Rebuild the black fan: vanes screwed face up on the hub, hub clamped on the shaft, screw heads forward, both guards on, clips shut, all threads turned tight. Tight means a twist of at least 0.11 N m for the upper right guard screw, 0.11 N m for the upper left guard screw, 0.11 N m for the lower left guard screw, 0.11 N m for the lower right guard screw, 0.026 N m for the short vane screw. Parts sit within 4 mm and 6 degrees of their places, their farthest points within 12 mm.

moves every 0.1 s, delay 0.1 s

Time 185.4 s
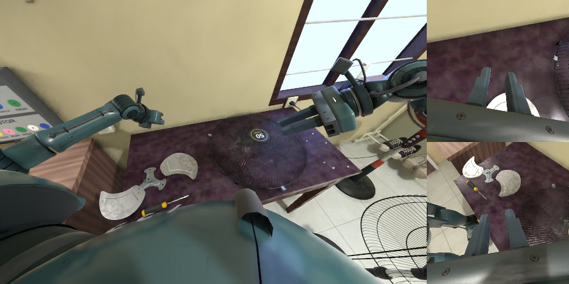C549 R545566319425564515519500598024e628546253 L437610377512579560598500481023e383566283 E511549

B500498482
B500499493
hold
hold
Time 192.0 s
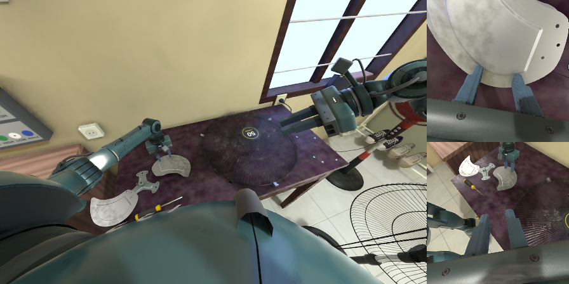C549 R545566319425564515519500598024e628546251 L434659361503600494411500455044e410587294 E511549

L487502518
L486502518
L490502514
L495502506
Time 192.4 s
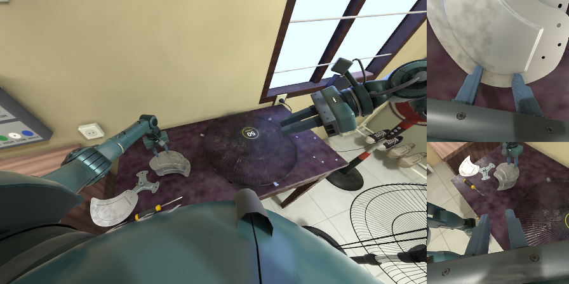C549 R545566319425564515519500598024e628546251 L429659368503600494411500455044e415584300 E511549

L499502501
hold
hold
L499504500500501500500
L499507499
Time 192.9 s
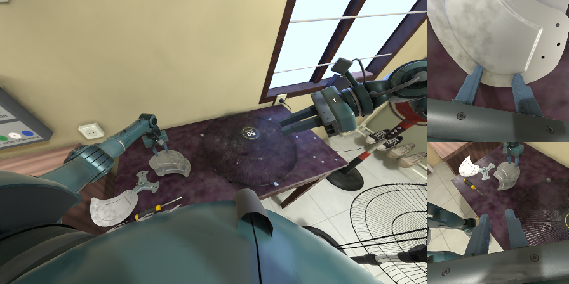C549 R545566319425564515519500598024e628546251 L428659370503600494411500455044e416583302 E511549

L500509499
L500512498
L500514498
hold
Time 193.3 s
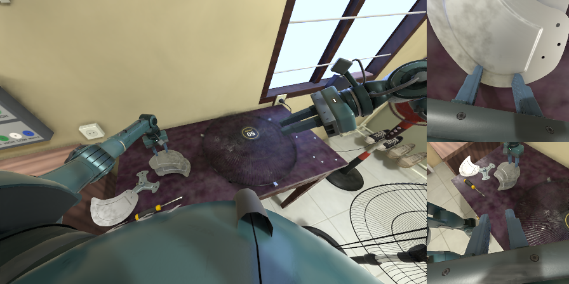C549 R545566320425564515519499598024e628546252 L427660371503600494411500455044e417583303 E511549

hold
hold
L494514496499497500500
L485516494499494500500
L476516490499491500500
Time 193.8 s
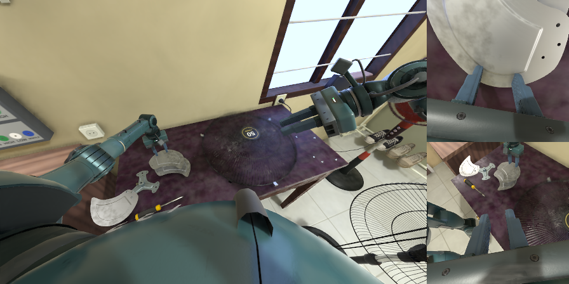C549 R545566319425564515519500598024e628546252 L427660371503600495412501453044e416583303 E511549

L470517487499489500500
L469518486498489500500
L469519485498488500500
L470520484498488500500
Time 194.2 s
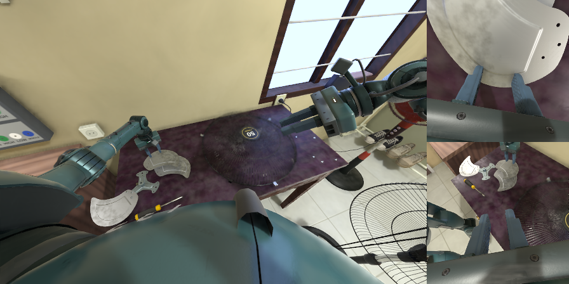C549 R545566320424564515519500598024e628546252 L417660369504600497419501441044e411584300 E511549

L470520483497487500500
L470520483497485500500
L472520483498484500500
L475521484498485500500
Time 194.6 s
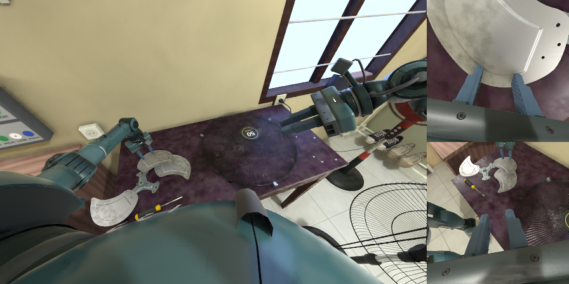C549 R545566320424564515519500598024e628546252 L407660366505600498432501427043e406584296 E511549

L480521485497488499500
L485520486497491499500
L489520488
hold
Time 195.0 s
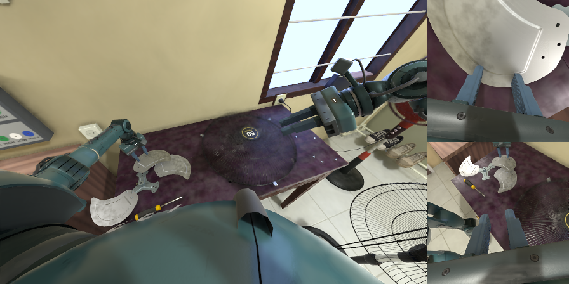C549 R545566320424564515519500598024e628546252 L402660364505600498443501418043e402583294 E511549

hold
L493520489498498500500
L489520486497495501500
L485520483496491501500
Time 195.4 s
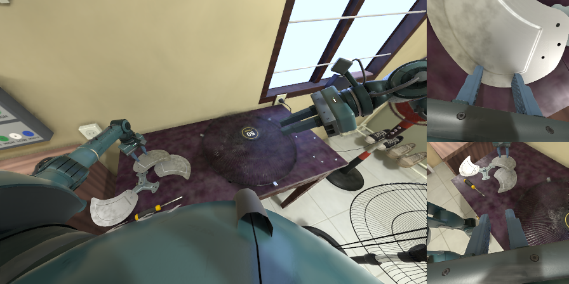C549 R545566319424564515519500598024e628546252 L401660363505600498445501416043e402583293 E511549

L481520481496487501500
L480520480496484500500
L480520479497483500500
L482520479497484500500
